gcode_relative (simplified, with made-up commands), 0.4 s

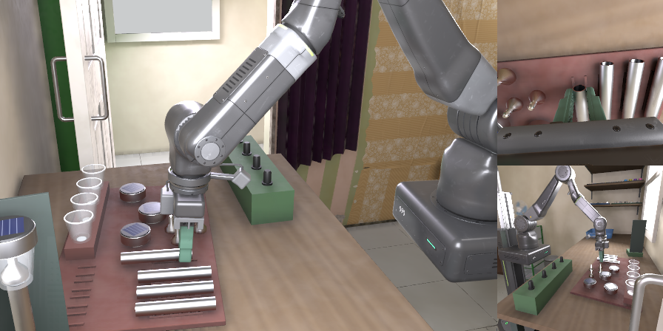R 620 42 39, 8 0 -100, -1 100 0, 19. Camera 628 818 527, -14 -91 -39, -99 14 1

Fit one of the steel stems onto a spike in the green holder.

G91 G1 X-15.9 Y-45.4 Z42.9 A-2.7 B6.2 C3.0 S0.0
